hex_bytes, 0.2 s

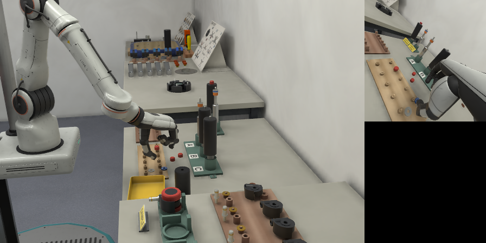R -86 626 1369, 15 98 12, 79 -19 58, 37, tips 22 25 171, 22 105 166, 9 62 105, -14 57 94, -31 55 85. Base. Camera 701, -1 35 94, 100 3 0

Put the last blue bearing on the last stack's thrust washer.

76D7A283D8DE7DF8DBC938038018028117917C9800800800800800800800800800800800800
